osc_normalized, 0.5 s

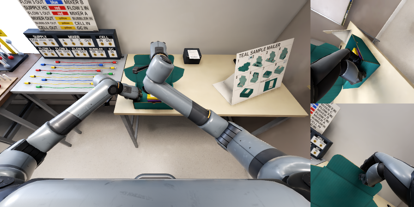R 643 0 1128, 59 0 -80, 80 0 59, 0, tips 17 43 121, 24 57 123, 6 58 123, -14 58 121. L 557 124 909, 37 -1 -93, 1 100 -1, 4, tips 17 -40 121, 25 -59 124, 6 -60 124, -14 -61 121. Base. Head 0 55. Camera 121 0 1483, 57 0 -82, 0 -100 0

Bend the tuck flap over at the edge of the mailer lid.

[-0.133, -0.003, -0.107, -0.005, -0.562, -0.005, 1.00, 0.000, 0.000, 0.000, 0.000, -0.007, -0.002, 0.000, -0.008, -0.001, 0.006, -0.009, -0.004, -0.002, 0.000, -0.006, 0.000, 0.000, 0.000, 1.00, 0.000, 0.000, 0.000, 0.000, 0.000, 0.000, 0.000, 0.000, 0.000, 0.000, 0.000, 0.000, 0.000, 0.000, 0.000, 0.000, 0.000]
